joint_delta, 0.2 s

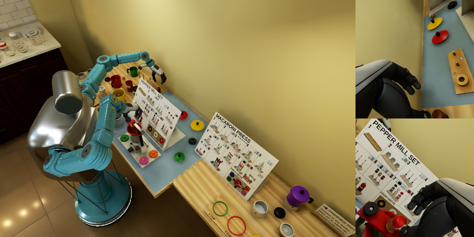R joints 135 18 -88 113 94 -69 63, 387 52 284, 0 0 -100, 78 63 0, 32, tips 15 23 124, 25 70 125, 6 71 125. L joints 114 86 -102 73 112 -62 -37, 488 578 118, 0 0 -100, -94 34 0, 43, tips 15 -18 124, 24 -76 126, 6 -76 125. Torso joints 257. Base. Camera 634 -768 1199, 0 67 -75, 100 0 0

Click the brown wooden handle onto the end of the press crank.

R498537491486500481485502t500499500i499502501m500501500 L466506489484529532459501t500501500i500500500m500500500
